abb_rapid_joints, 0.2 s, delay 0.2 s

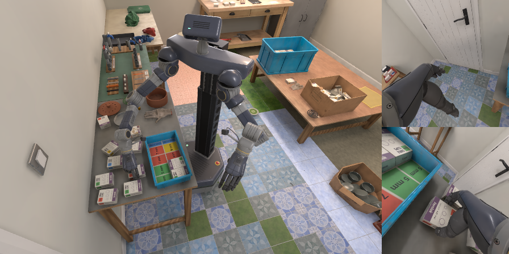R joints 21 58 -69 56 69 -54 -29, 616 -52 34, 0 -1 -100, 59 81 -1, 66, tips 15 7 124, 23 88 125, 7 88 125, -10 40 60, -21 40 54. L joints 77 58 -43 103 58 -94 13, 463 426 265, 10 -15 -98, -98 -21 -7, 96, tips 15 12 123, 21 -106 124, 4 -106 125, -13 -107 122, -28 -104 102. Torso joints 610. Base. Camera 911 540 1070, -55 -38 -74, -58 82 1
T_ROB_R: MoveAbsJ [20.9,57.9,-69.2,56.5,69.3,-54.2,-29.5], vmax, fine, tool0;
T_ROB_R: g_MoveTo 66.3;
T_ROB_R: Set_thumb [15.0,6.7,124.4];
T_ROB_R: Set_index [23.5,87.8,125.3];
T_ROB_R: Set_middle [6.6,88.1,124.9];
T_ROB_R: Set_ring [-9.7,40.1,60.0];
T_ROB_R: Set_little [-21.0,39.9,54.3];
T_ROB_L: MoveAbsJ [76.6,57.5,-43.1,102.6,57.7,-93.8,12.7], vmax, fine, tool0;
T_ROB_L: g_MoveTo 96.0;
T_ROB_L: Set_thumb [15.1,12.0,123.1];
T_ROB_L: Set_index [21.1,-105.7,124.2];
T_ROB_L: Set_middle [4.0,-106.2,125.3];
T_ROB_L: Set_ring [-12.5,-106.9,121.5];
T_ROB_L: Set_little [-28.1,-104.4,102.2];
Set_torso [609.7];
Set_base [0.0,0.0,0.0];

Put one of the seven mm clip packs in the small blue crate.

T_ROB_R: MoveAbsJ [21.7,60.1,-68.2,59.5,69.1,-57.6,-26.8], vmax, fine, tool0;
T_ROB_R: g_MoveTo 51.7;
T_ROB_R: Set_thumb [15.9,24.5,123.4];
T_ROB_R: Set_index [22.6,77.5,125.2];
T_ROB_R: Set_middle [6.5,78.8,123.9];
T_ROB_R: Set_ring [-9.7,41.2,57.5];
T_ROB_R: Set_little [-20.8,40.0,52.6];
T_ROB_L: MoveAbsJ [76.7,57.5,-43.1,102.6,57.7,-93.8,12.7], vmax, fine, tool0;
